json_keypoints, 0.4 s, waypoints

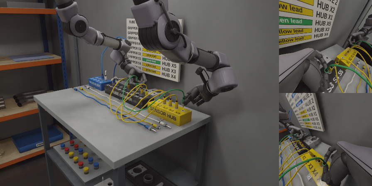R 441 -152 968, -42 60 -69, 87 48 -11, 2, tips 14 34 108, 22 56 110, 5 45 62, -12 43 55, -28 40 51. L 445 146 968, -46 -56 -69, -85 50 16, 2, tips 14 -33 108, 22 -55 110, 5 -45 63, -12 -43 56, -28 -40 51. Base. Camera -283 -700 1309, 62 71 -32, 75 -66 1
{"right": {"points": [490.7, -223.6, 1050.1, 431.3, -157.4, 968.8, 450.1, -147.0, 966.5], "thumb": [13.9, 33.6, 108.2], "index": [21.6, 55.7, 110.4], "middle": [5.0, 44.8, 62.3], "ring": [-11.8, 43.5, 55.5], "little": [-27.7, 40.0, 50.8]}, "left": {"points": [500.1, 212.8, 1050.4, 435.3, 151.4, 969.4, 454.2, 140.1, 965.8], "thumb": [14.2, -32.9, 108.1], "index": [21.6, -55.3, 109.7], "middle": [5.0, -45.2, 62.9], "ring": [-11.8, -43.1, 55.9], "little": [-27.7, -40.0, 51.1]}, "base": [0.0, 0.0, 0.000]}

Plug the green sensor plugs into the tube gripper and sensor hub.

{"right": {"points": [490.7, -223.6, 1050.5, 431.9, -157.3, 969.0, 449.7, -147.4, 966.8], "thumb": [16.4, 39.9, 106.1], "index": [20.6, 47.6, 105.4], "middle": [5.0, 44.8, 61.9], "ring": [-11.6, 43.6, 55.5], "little": [-27.5, 39.9, 51.0]}, "left": {"points": [500.1, 212.6, 1050.7, 436.4, 150.6, 969.4, 453.4, 140.6, 966.2], "thumb": [16.2, -38.0, 107.1], "index": [20.6, -48.3, 105.7], "middle": [5.0, -45.2, 62.4], "ring": [-11.6, -42.8, 56.0], "little": [-27.7, -40.9, 50.1]}, "base": [-0.1, 0.0, 0.000]}
